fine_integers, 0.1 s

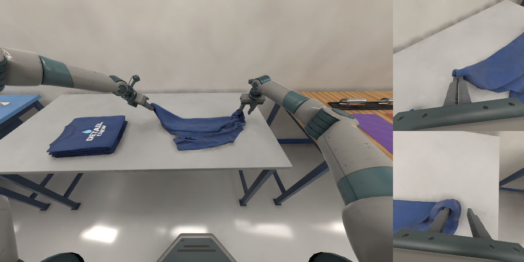R 858 -328 862, 33 0 -94, 0 -100 0, 55. L 813 284 930, 52 -24 -82, -42 -91 0, 4. Base. Head 0 45. Camera 139 0 1409, 70 0 -71, 0 -100 0
85815,-32782,86245,-30966,-8,-5289,5467,81341,28429,93021,28100,-6142,8831,439,0,0,0,-5,7854

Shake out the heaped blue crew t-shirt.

84695,-33388,91534,-31057,-9,-4731,5467,81320,28433,93043,28098,-6150,8838,0,-16,-9,-1,-5,7852
